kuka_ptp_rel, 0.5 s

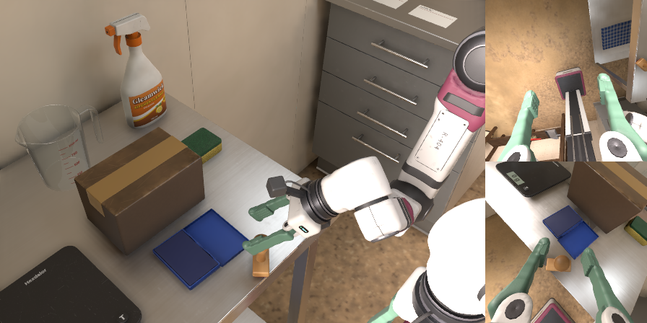R joints 15 5 119 -35 -104 -138, 428 -381 103, 41 -60 -68, -83 -56 0, 56. L joints 93 -4 30 -161 115 -149, 524 -61 245, 0 0 -100, 0 -100 0, 100. Torso joints 810. Camera 830 -38 793, -52 -48 -71, -68 73 0

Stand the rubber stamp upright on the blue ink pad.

R: PTP_REL {A1 -5.20, A2 -3.60, A3 -4.73, A4 -2.26, A5 9.39, A6 3.49}
R: GRIP(19.7)
L: PTP_REL {A1 0.02, A2 0.04, A3 -0.12, A4 0.01, A5 -0.08, A6 -0.05}
